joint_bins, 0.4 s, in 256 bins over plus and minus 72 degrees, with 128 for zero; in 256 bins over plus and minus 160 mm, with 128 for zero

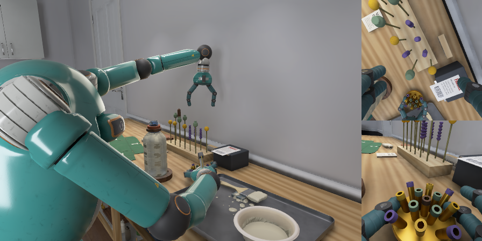R joints 58 14 -57 69 117 -24 3, 472 223 37, 13 97 -22, 98 -10 14, 68, tips 0 -36 145, 12 60 147, -12 37 147. L joints 98 72 -66 58 -87 106 1, 551 450 276, -7 1 -100, 99 -13 -7, 98, tips 0 58 146, 12 -57 147, -12 -57 147. Torso joints 457. Base. Camera 211 -711 447, 20 96 -21, 98 -21 -3

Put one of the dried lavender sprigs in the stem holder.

128 127 129 127 128 127 127 111 128 132 127 128 128 128 128 121 126 124 128 128 128 128 124 126 140 128 119 128 128 141 128 128 142 128 128 128 128 128
